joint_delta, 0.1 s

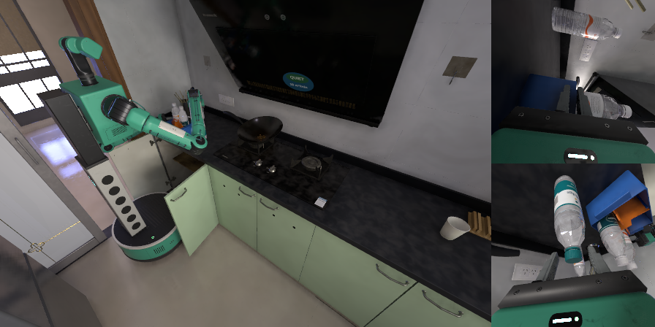R joints 42 37 -36 114 61 -82 -1, 602 -141 1042, 38 48 -79, -78 62 0, 60. L joints -8 8 0 107 -93 36 13, 567 164 898, 79 -61 0, 0 0 100, 14. Torso joints 702. Base. Camera -283 -1352 1687, 59 51 -63, 63 -78 -3

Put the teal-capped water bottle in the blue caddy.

R501499500498500500500460 L499500499498498499499486 B500500500
